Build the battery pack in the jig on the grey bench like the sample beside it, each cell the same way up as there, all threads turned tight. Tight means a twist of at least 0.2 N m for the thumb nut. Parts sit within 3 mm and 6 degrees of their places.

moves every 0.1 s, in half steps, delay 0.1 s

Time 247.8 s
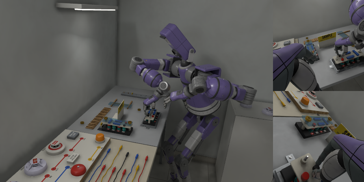C521 R529674603498600499404498472005t515534624i515563626m507545564r490542558e504601660 L564632550510591541597500476096t515512623i521394624m504394625r487393622e653605535

Rt500497500i500502500
Rt500497500
Rt500497500
Ri500499499
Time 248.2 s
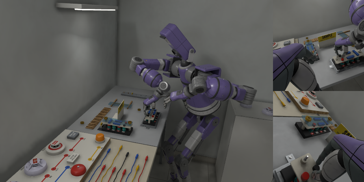C521 R529674603498600499404498472008t515532624i515565626m507545564r490541558e504601660 L564632550510591541597500476096t515512623i521394624m504394625r487393622e653605535

Rt500498500
R500498500i500499500
R500486500
R500472500t500498500m500500502r500500502
R500464500r500499505
R500464500i499501500m500497505r500499506e502472505
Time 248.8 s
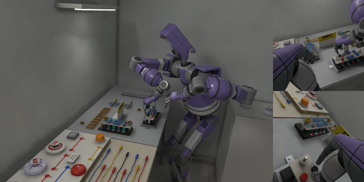C521 R529671603498600499404498472010t515530624i515564625m507545565r490541558e504600661 L564632550510591541597500476096t515512623i521394624m504394625r487393622e653605535

R500470500m500499504r500499505
R500478500i500501500r500500503
R500488500m499500502r500500502
Rm499500502
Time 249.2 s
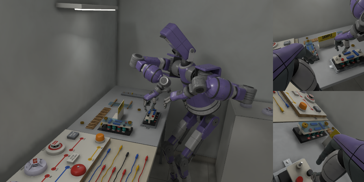C521 R529665603498600499404498472011t515529624i515565625m507543569r490540564e504595662 L564632550510591541597500476096t515512623i521394624m504394625r487393622e653605535

Rm500500502r500500501
Rm500500502
Rm500500502
Rt500496501i500506501m500500505
Rt500484503i500519503m499505524
Rt500470502i502530501m498527545
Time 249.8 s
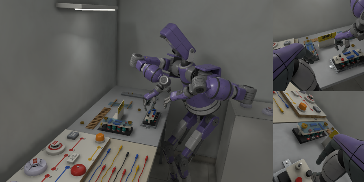C521 R529664603498600499404498472012t515528624i515567626m506543573r490540566e504595662 L564632550510591541597500476096t515512623i521394624m504394625r487393622e653605535

Rt501465498i506530498m498554546
Rt501474496i506522496m500553528
Ri506512497m502539508
Rm502518500
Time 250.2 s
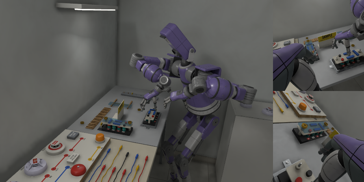C521 R529664603498600499404498472087t515493625i520601626m504589625r490540566e504595662 L564632550510591541597500476096t515512623i521394624m504394625r487393622e653605535

hold
R497498501500498500500t500502501i501497501m501497500
R490486513500494500500t500508501i500491501m500489500
R479470528500488500500t500511501i500489501m500488500
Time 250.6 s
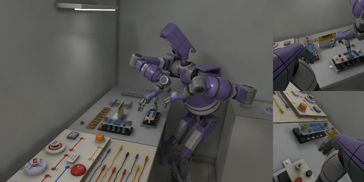C521 R529664603498600499404498471096t515488623i523605624m506605625r490540566e504595662 L564632550510591541597500476096t515512623i521394624m504394625r487393622e653605535

R456462555500476500500t500514501i500488500m500488500
R433460580501464498500i500490500m500495500e479466664
R420464600501454498500i500496500m500495500
R417470607501450498500t499503498i500497500m500496500
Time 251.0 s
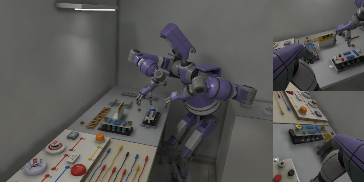C521 R520657614498600499410498455072t516503626i523590625m506591625r490540566e499589684 L564632550510591541597500476096t515512623i521394624m504394625r487393622e653605535

R410478613501448498500t500498500i500497500
R411488609501450498500t500503501i500494500m500495500r500500497e575534694
R415500606503450499500t500500499i500501500m500499500r500500501e580536648
R419510602502452501500t500506500i501500500m500498500r500500499e574540608
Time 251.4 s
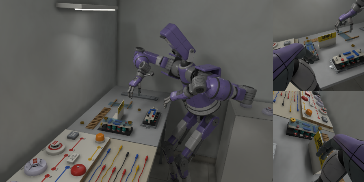C521 R501652637500600499433499426067t515504625i523586626m506586625r490540565e509593730 L564632550510591541597500476096t515512623i521394624m504394625r487393622e653605535

R418526599500454500500t500496499i500502500m500502500r500500502e561544578
R420542600500454500500t499500500e546538549
R430566587502458501500t500499500e522526523
R441592572502464501500
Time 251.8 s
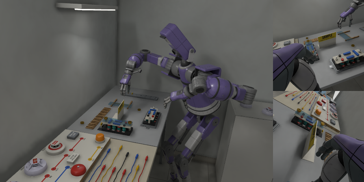C521 R484657658501600499461500408067t515505624i524587626m506586625r490540566e522602748 L564632550510591541597500476096t515512623i521394624m504394625r487393622e653605535

R463596547502476501500
R482586525502488501500
R494558508
R500534500501498503500
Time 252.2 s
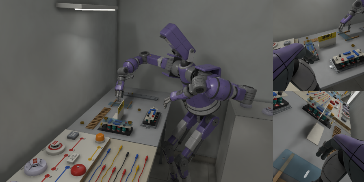C521 R475676669501600500478500402066t515506625i523587626m506587625r490540566e521606748 L564632550510591541597500476096t515512623i521394624m504394625r487393622e653605535

R503514499
hold
R500500500
hold
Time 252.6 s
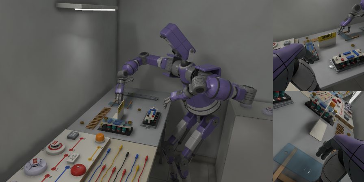C521 R475681669500600500479500402066t515506625i523587626m506587625r490540566e520607747 L564632550510591541597500476096t515512623i521394624m504394625r487393622e653605535

hold
R501504498498500499500
R501508494
R501510494497500501500
R499512497
R500516500
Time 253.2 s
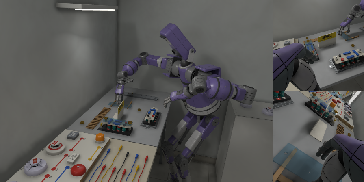C521 R475682668500600499479499402066t515506625i523587626m506587625r490540566e520608747 L564632550510591541597500476096t515512623i521394624m504394625r487393622e653605535

R500520500
R500518500
R500512500
R500506500
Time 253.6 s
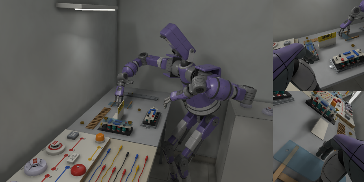C521 R475686668500600499479499402066t515506625i523587626m506587625r490540566e519609746 L564632550510591541597500476096t515512623i521394624m504394625r487393622e653605535

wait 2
Rm500499500
Rt500504500i500496500m500495500
hold
Rt500504500i500496500m500495500
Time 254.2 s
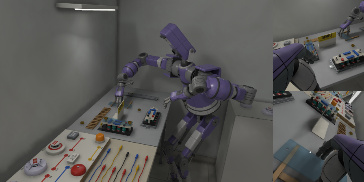C521 R475686668500600499479499402064t515507625i523586626m506586625r490540566e519609746 L564632550510591541597500476096t515512623i521394624m504394625r487393622e653605535

Rt500504500i500496500m500495500
Rt500504500i500495500m500495500
Rt500499500m500499500
Rt500501500i501500500m500499500
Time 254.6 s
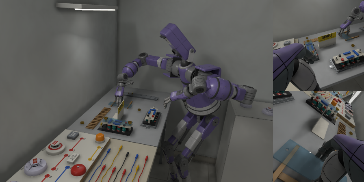C521 R475686668500600499479499402056t515510625i523581626m506580626r490540566e519609746 L564632550510591541597500476096t515512623i521394624m504394625r487393622e653605535

Rt500507500i500498500m500497499r500500499
Rt501513499i500496500m500494499r500500497
Rt501515498i499494499m500493498
R500496500r500500497
R500490500t500514498i499492499m500491498r500500497
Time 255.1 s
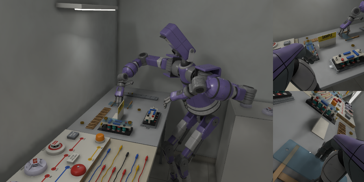C521 R475686668500600499479499402054t515511625i524580626m506580625r490540564e519609746 L564632550510591541597500476096t515512623i521394624m504394625r487393622e653605535

R502468496500498500500r500500497
R505442494500496500500r500500497e508480510
R519414482500486500500
R536396468500474500500t501515499r500501497
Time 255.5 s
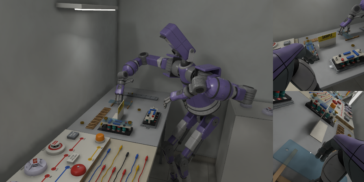C521 R475680667500600499481499402053t515511624i523579625m506579625r490540560e520607747 L564632550510591541597500476096t515512623i521394624m504394625r487393622e653605535

R556398449500458500500
R575414431499446497500
R587436419499436497500r500501498e459468449
R595454411500428500500e447468432
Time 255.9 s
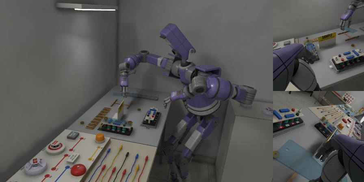C521 R487660657500600498509498400053t515511624i523579625m507579625r490541558e518602745 L564632550510591541597500476096t515512623i521394624m504394625r487393622e653605535

R600474409500424500500e442472415
R601490407499424497500e440478399
R602502406499426497500
R601512407501426498500
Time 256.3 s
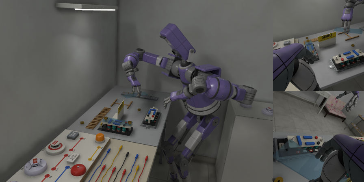C521 R508653638501600499559499420053t515511624i523579625m507579625r490542556e507596728 L564632550510591541597500476096t515512623i521394624m504394625r487393622e653605535

R598528410500428500500e459510358
R591540416498434499500e473518356
R573548434498448499500e486526380
R547552460498466499500e495532423
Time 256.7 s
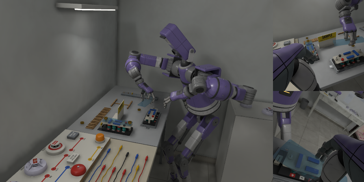C521 R529658619501600500592499461053t515511624i523579625m507579625r490542556e498597697 L564632550510591541597500476096t515512623i521394624m504394625r487393622e653605535

R522544481498484499500
R510530493500494500500
R501516498
hold
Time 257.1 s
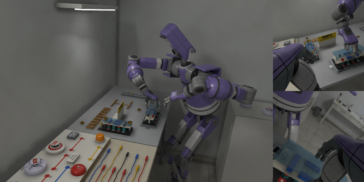C521 R536667614502600500597498477053t515511624i523579625m507579625r490542556e497603686 L564632550510591541597500476096t515512623i521394624m504394625r487393622e653605535

R499500502
hold
hold
R500502500
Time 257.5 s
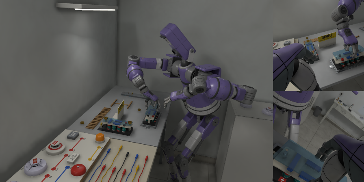C521 R536668614501600500597499477053t515511624i523579625m507579625r490542556e497603686 L564632550510591541597500476096t515512623i521394624m504394625r487393622e653605535

R503504499500498500500
R503506499
R503506499
R500506500
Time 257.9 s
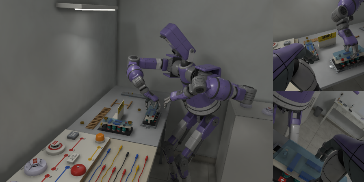C521 R536669614501600500597499477053t515511624i523579625m507579625r490542556e497604686 L564632550510591541597500476096t515512623i521394624m504394625r487393622e653605535

R500504500
R500504500
R500504500
R500506500
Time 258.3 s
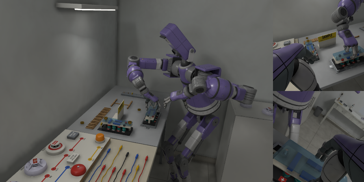C521 R536670614501600500597499477053t515511624i523579625m507579625r490542556e497605685 L564632550510591541597500476096t515512623i521394624m504394625r487393622e653605535

R500508500
R500510500
R500508500
R500508500
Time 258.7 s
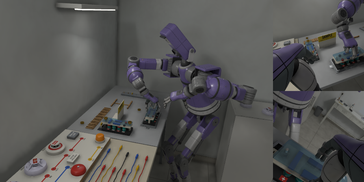C521 R536672614501600500597499477053t515511624i523579625m507579625r490542556e497606685 L564632550510591541597500476096t515512623i521394624m504394625r487393622e653605535

R500510500
hold
R500502500
hold
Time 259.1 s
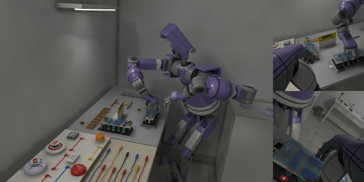C521 R536673614501600500597499477054t515511624i523579625m507579625r490543556e497607685 L564632550510591541597500476096t515512623i521394624m504394625r487393622e653605535

hold
Rt501510499i500496499m500495499r500501500
Rt500502500i500499500m500499500r500501500
Rt500499500i500501500m500501500r500499500
Rt500499500i500501500m500502500r500499500
Rt500498500i500502500m500502500
Rt500498500i500503500m500503500
Rt500496500i500506500m500506500r500499502
Rt500498500m500505500r500499505
Ri500503500r500500507
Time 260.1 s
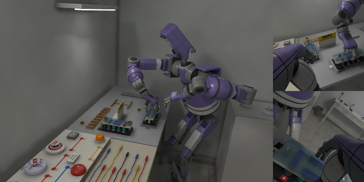C521 R536673614501600500597499477062t515507624i524584625m507584625r490542556e497607685 L564632550510591541597500476096t515512623i521394624m504394625r487393622e653605535

Rr500499506
R500496500t500501500r500499505
R500484500
R496468500500502500500e500478504
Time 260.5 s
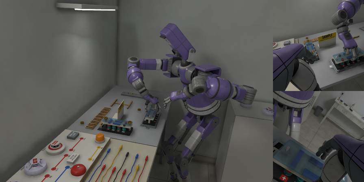C521 R536673614501600500597499477066t515506624i524587625m507587625r490540564e497607685 L564632550510591541597500476096t515512623i521394624m504394625r487393622e653605535

R488454501500508500500e500472515
R472446503500518500500r500500501e500470529
R440438506500536500500e502466549
R412438506500552500500e505462562
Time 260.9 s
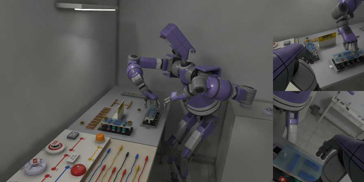C521 R533664614501600500596499471065t515507624i524587625m507587625r490540566e497601689 L564632550510591541597500476096t515512623i521394624m504394625r487393622e653605535

R393444509500564500500e507468567
R386456510500568500500e510478561
R379468511500572500500e511480553
R381476510500570500500
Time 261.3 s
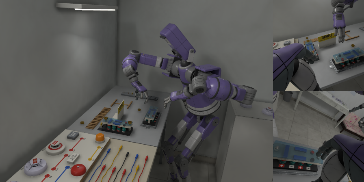C521 R512653615501600499574499433065t515507624i524587625m507587625r490540566e499595702 L564632550510591541597500476096t515512623i521394624m504394625r487393622e653605535

R392486511502566501500
R411498508502554501500
R435508504501538503500
R463514503499522502500
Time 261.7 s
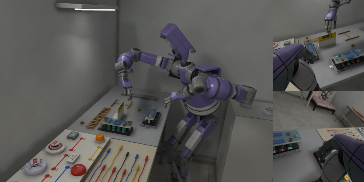C521 R489649617501600499535499406065t515507624i524587625m507587625r490540566e500593709 L564632550510591541597500476096t515512623i521394624m504394625r487393622e653605535

R484510502499510502500e500498500
Re502492501
hold
hold
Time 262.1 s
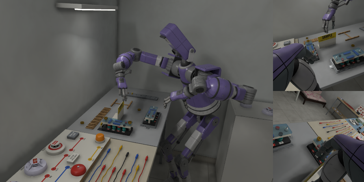C521 R484651618500600499525499403065t515507624i524587625m507587625r490540566e500592709 L564632550510591541597500476096t515512623i521394624m504394625r487393622e653605535

hold
hold
B504503500
B513510501
B524518501
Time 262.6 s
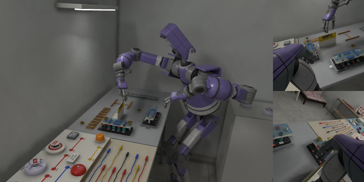C521 R484651617500600499526499403065t515507624i524587625m507587625r490540566e500592708 L564632550510591541597500476096t515512623i521394624m504394625r487393622e653605535

B534525501
B540529502
B542531502
B539529502
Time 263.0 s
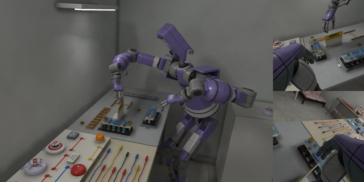C521 R477651602500600499526499404065t515507624i524587625m507587625r490540566e493592694 L557632535510591541597500476096t515512623i521394624m504394625r487393622e646605521

B534525501
B524518501
B512509501
hold
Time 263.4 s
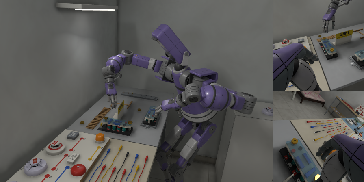C521 R468651585501600499527499404065t515507624i524587625m507587625r490540566e484592677 L549633518510590541597500477096t515512623i521394624m504394625r487393622e638605505

R504498506
hold
hold
hold
